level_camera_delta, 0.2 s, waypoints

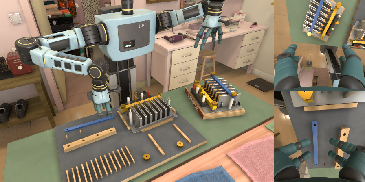R -172 535 619, -7 100 -4, 39 -1 -92, 40, tips 19 -26 111, 19 30 115, -19 30 115, -19 -29 113. L 342 315 875, 0 100 0, -85 0 -53, 112, tips 19 66 131, 19 -66 131, -19 -66 131, -19 66 131. Base. Camera 607, -2 56 83, 100 3 0

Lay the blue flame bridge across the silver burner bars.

R471524503504502492485t500509499i500491495m500492495r500508496 L500500500500500500500
